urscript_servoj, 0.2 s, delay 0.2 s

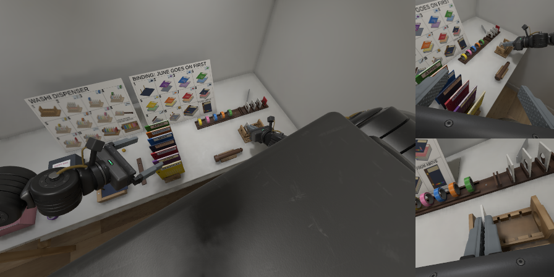R joints 2 63 -71 97 42 -24 -108, 413 -473 877, 84 -6 -54, -16 -98 -12, 3. L joints 56 42 -74 142 -41 -35 -98, 378 26 1159, 29 -80 -53, -95 -30 -6, 110. Torso joints 928. Base. Camera 108 -34 1606, 43 -25 -87, -50 -87 0
servoj([0.0293, 1.0913, -1.2337, 1.6919, 0.7401, -0.4152, -1.8786]) # right
rq_move(248) # right
servoj([0.9836, 0.7250, -1.2856, 2.4720, -0.7114, -0.6074, -1.7176]) # left
rq_move(0) # left
set_torso([0.928])
set_base([0.000, 0.000, 0.0000])

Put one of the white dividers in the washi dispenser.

servoj([0.0266, 1.0795, -1.2357, 1.6762, 0.7492, -0.4182, -1.9002]) # right
rq_move(255) # right
servoj([0.9842, 0.7239, -1.2860, 2.4716, -0.7121, -0.6080, -1.7168]) # left
set_base([0.000, 0.000, -0.0004])
